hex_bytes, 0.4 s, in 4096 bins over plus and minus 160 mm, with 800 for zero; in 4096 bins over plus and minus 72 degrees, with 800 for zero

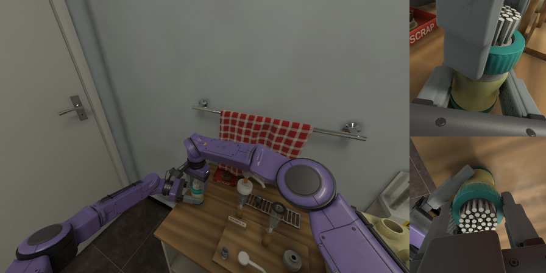R -31 502 446, 0 100 0, 83 0 -56, 58. L -27 552 446, 97 22 -9, -9 1 -100, 54. Base. Camera 590, 0 50 87, 100 0 0

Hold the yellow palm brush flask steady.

7FC7FC80A7FE7FED1678A80080080080080080083C800800800
